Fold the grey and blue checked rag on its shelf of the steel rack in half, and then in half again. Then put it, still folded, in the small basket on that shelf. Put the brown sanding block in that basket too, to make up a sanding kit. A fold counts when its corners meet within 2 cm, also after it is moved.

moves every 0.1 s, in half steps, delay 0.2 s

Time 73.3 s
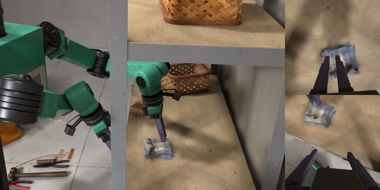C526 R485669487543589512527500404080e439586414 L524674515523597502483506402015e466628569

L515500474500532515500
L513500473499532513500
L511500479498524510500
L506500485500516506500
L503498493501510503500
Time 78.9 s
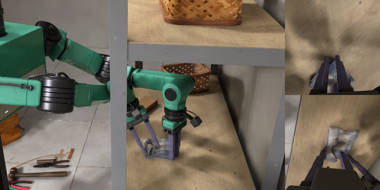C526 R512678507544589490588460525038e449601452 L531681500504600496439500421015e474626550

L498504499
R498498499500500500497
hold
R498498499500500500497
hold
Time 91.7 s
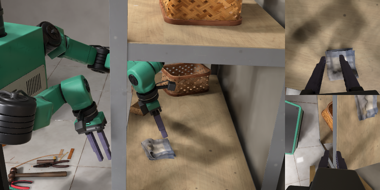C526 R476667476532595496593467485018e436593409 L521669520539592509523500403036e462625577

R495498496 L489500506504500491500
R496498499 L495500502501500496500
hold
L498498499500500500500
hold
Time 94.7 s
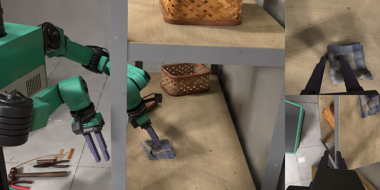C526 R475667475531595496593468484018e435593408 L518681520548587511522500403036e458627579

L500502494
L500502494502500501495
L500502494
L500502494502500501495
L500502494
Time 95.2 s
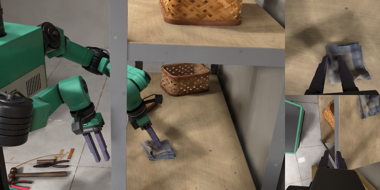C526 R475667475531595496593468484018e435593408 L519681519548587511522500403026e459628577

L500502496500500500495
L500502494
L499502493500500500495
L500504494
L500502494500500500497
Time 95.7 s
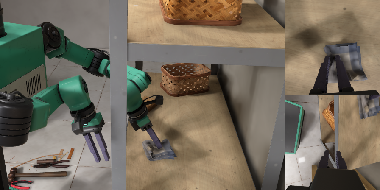C526 R475667475531595496593468484018e435593408 L519681517548587511522500403011e460629576

L500502494
L500504494500500500497
L500502496
hold
hold
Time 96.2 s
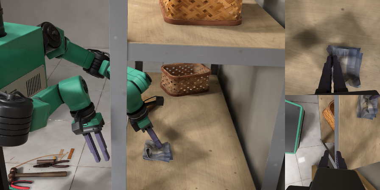C526 R475667475531595496593468484018e435593408 L520681515548587511523500403003e460630574

L499492497
L498484495
L499474491
L502462490
L502452490
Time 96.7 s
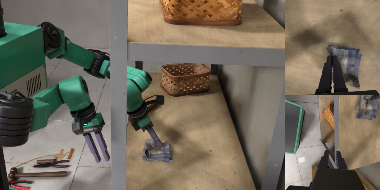C526 R475667475531595496594468484018e435593408 L520678514548587511522500403003e461629574

L501444492e522482489
L501438496e526468495
L503434503e523462501
L502436505e519464501
L501444507e513476499
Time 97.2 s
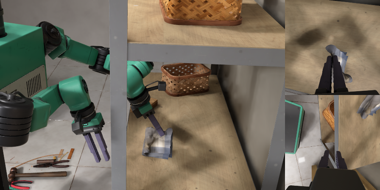C526 R475667475531595496593468484018e435593408 L521662513548587511523500403003e466623573

L500460506e509484499
L500474504
hold
hold
L498498499
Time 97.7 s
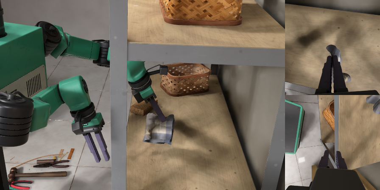C526 R475667475531595496594468484018e435593408 L521653514548587511523500403003e468619573

hold
hold
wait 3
L503496510
L505494524
L510490545499498497500
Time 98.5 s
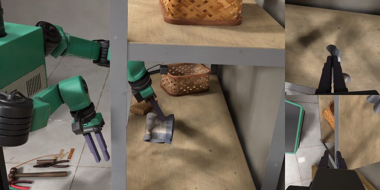C526 R475667475531595496594468484018e435593408 L521653514548587511523500403003e468618574

L513488564497496497500
L520484579496496494500
L522484589496498494500
L523482593494498493500
L522482595494498493500
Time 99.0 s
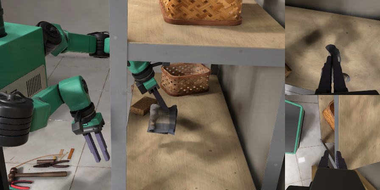C526 R475667475531595496594468484018e435593408 L526650531551586510525497403003e459609588

L523482593496498494500
L525480592496496494500
L525482592494496493500
L523482593494498493500
L523480593494498493500
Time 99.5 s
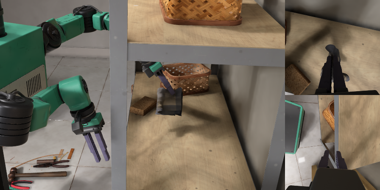C526 R475667475531595496594468484018e435593408 L533646557555583507527490404003e443586598

L525480594495496491500
L525482594497496492500
L523482593496498494500
L523482593494498493500
L525484594495498491500
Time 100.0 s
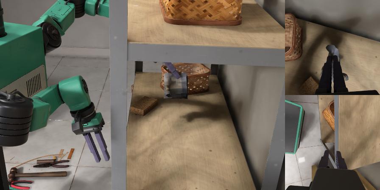C526 R475667475531595496594468484018e435593408 L540641583560580505529484406003e435578599

L523488593496498494500
L521492593496498494500
L519498592495500496500
L515504590495500496500
L512508582494502498500
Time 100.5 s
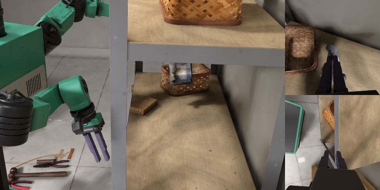C526 R475667475531595496593468484018e435593407 L546639610564577501529477407003e437585600

L511508569494502498500
L507506548
L503504529498500499500
L499500513
hold
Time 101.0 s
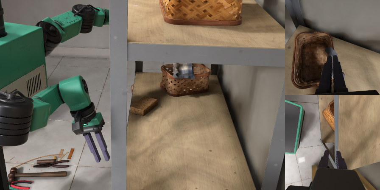C526 R475667475531595496594468484018e435593407 L549641629565576496527472408003e446594598

hold
hold
hold
L498498506502498501500
L498500514504496501500
L497506523506494500500
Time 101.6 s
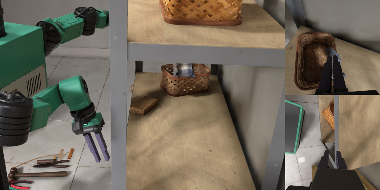C526 R475667475531595496594468484018e435593407 L549641630565576496527472408003e446595598

L497514529506492500500
L498524527504490500500
L499536519503490499500
L498540510501492498500
L497538501498494499500
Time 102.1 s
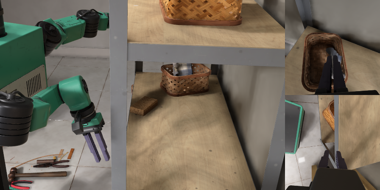C526 R475667475531595496594468484018e435593407 L549646636565576504534476409003e449598597

L496528499498496499500
L496516499
L496506499
hold
hold
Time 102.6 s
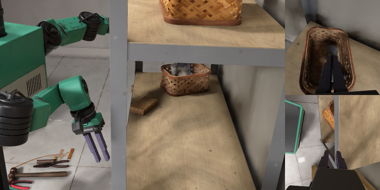C526 R475667475531595496594468484018e435593407 L549654637565576506537475411003e449599597

hold
hold
hold
hold
hold
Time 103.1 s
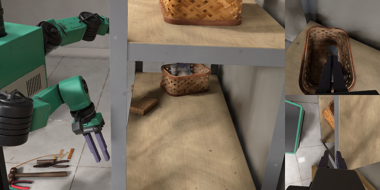C526 R475667475531595496594468484018e435593407 L549654637565576506537475411003e449599597

hold
hold
hold
hold
L500500496
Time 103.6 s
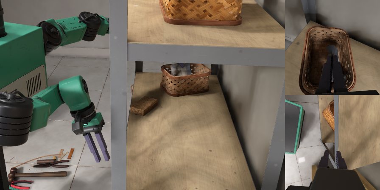C526 R475667475531595496594468484018e435593407 L549654637565576506537475411003e449599597

L499502493
L500506489498498499500
L501510487
L499516487498500499500
L497518492
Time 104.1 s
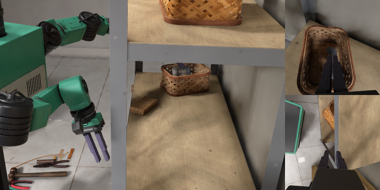C526 R475667475531595496594468484018e435593407 L550656636565576505538474411003e449599597

L493520501500500500500
L489522511502498501500
L485522520503498503500
L484522524504498506500
L485524522508498507500
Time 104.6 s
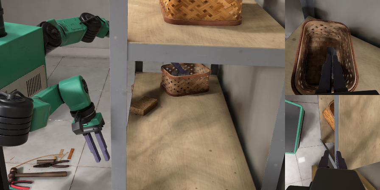C526 R475667475531595496594468484018e435593407 L549662636565576506538474411003e449602596

L485526520510496508500
L489526517513494512500
L490528515514494512500
L490526513514494512500
L489522511513494512500
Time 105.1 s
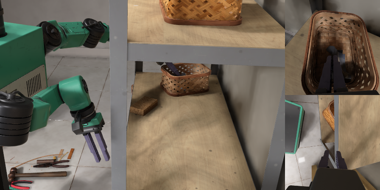C526 R475667475531595496593468484018e435593407 L546670642558581514543485411003e453607593

L493514506510496508500
L494506504507498505500
hold
hold
hold
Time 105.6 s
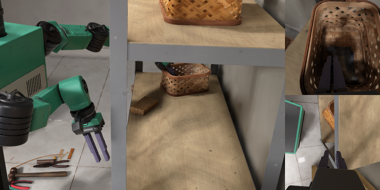C526 R475667475531595496594468484018e435593407 L544675645550583524546497411003e456608591

hold
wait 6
L498498499500496500500
L498498499500492500500
L499496497500488500500
L501494498499484502500
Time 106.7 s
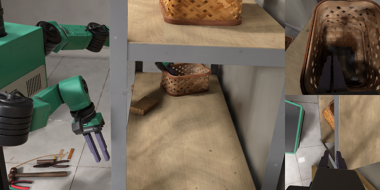C526 R475667475531595496594468484018e435593407 L544675645550583525549497413003e456608591

L501496498499482502500
L499496497500482500500
L498496499498486499500
L497496501498490499500
L499496497500494500500
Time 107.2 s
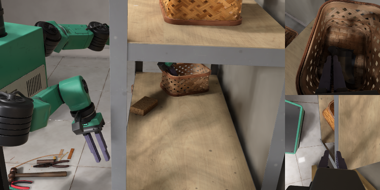C526 R475667475531595496593468484018e435593407 L545675645545584531562496421003e458607589

L499496497
hold
hold
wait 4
L497498497
hold
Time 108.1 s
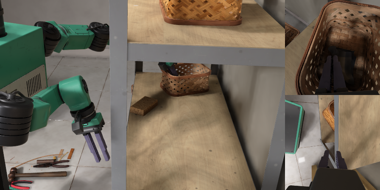C526 R475667475531595496594468484018e435593407 L545675645544584532564496423003e459607589

L496496499
hold
L497496497500502500500
L499498493500506500500
L499498491502512501500
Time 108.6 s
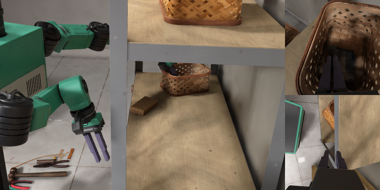C526 R475667475531595496594468484018e435593407 L545675645544584532563496423003e458607589

L501498487501516503500
L502498486499518502500
L502498484501520503500
L502500486502518501500
L500498489500512500500
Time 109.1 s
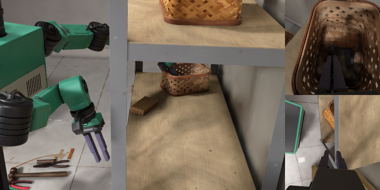C526 R475667475531595496594468484018e435593407 L546675642546585526551498414003e458607590

L499498493500508500500
hold
hold
hold
L497496497500500500490
L498498495502502501500
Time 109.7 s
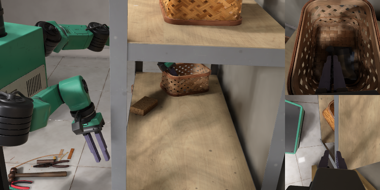C526 R475667475531595496594468484018e435593407 L546675640548585523545499411003e457607590

L499498493501504503500
L499498491501504503537
L499498491502502501500
L500498496
hold
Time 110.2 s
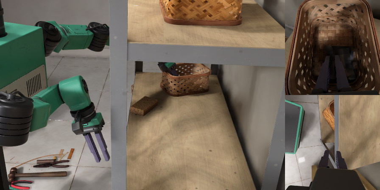C526 R475667475531595496594468484018e435593407 L547676639547585523543500410039e457607590

hold
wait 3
L496498499502502501500
L494500500503504503500
L493504501503506503500
L493504501501506503500
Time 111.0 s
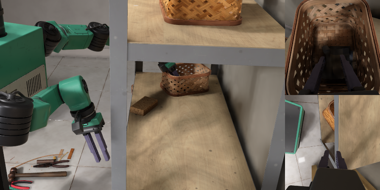C526 R475667475531595496594468484018e435593407 L546676639547586523541502409040e458607590

L494504498501504503500
L496502494499504502500
L500500489
L502498486
L502496486498500499500
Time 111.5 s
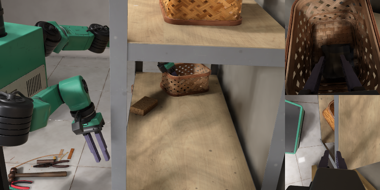C526 R475667475531595496594468484018e435593407 L546678638546586521537503407040e459609589

L501496487497500501500
L503496488497500501500
L503496486
L500498489498500499500
L499498493
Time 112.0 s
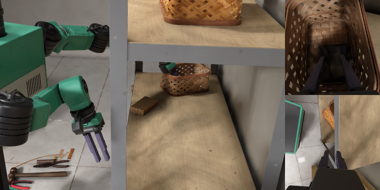C526 R475667475531595496594468484018e435593407 L547678635545587519537501407040e459608589

L500498496
hold
hold
hold
L495496502
L494496509
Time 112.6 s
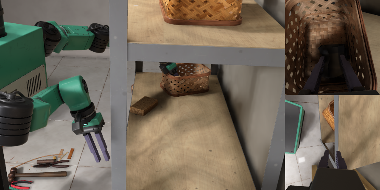C526 R475667475531595496594468484018e435593407 L548678634545587519537500407040e459608588

L492494514503500499500
L491494516504500500500
L490492520504498500500
L491490518
L494484515503500499500
